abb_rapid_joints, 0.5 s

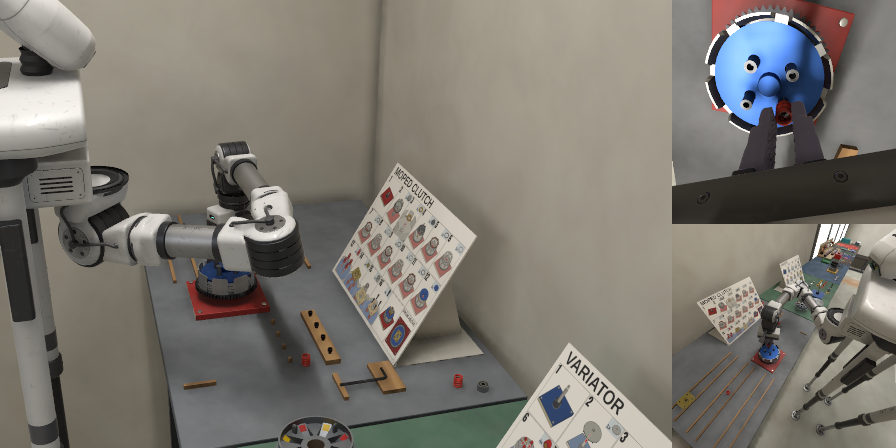R joints 43 95 -78 138 -77 95 -19, 523 141 111, -1 -1 -100, 91 41 -1, 16. Torso joints 640. Base. Camera 229 -1472 903, 28 87 -40, 95 -30 3
MoveAbsJ [42.9,95.1,-77.9,137.6,-77.3,94.5,-18.6], vmax, fine, tool0;
g_MoveTo 16.1;
Set_torso [640.0];
Set_base [0.0,0.0,0.0];

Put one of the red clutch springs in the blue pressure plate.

MoveAbsJ [43.0,94.5,-79.7,138.1,-79.0,93.8,-18.5], vmax, fine, tool0;
g_MoveTo 12.2;
Set_base [-0.1,0.1,0.0];
